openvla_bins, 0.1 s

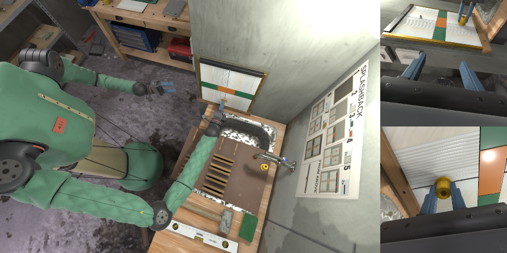R 204 -142 1046, 37 -88 30, -13 -37 -92, 26. L -105 -239 1030, 99 -4 -10, 10 29 95, 70. Base. Camera 1053, -10 -37 -93

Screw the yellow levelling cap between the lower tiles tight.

128 128 128 144 91 141 37 128 128 128 128 128 128 161 128 128 128
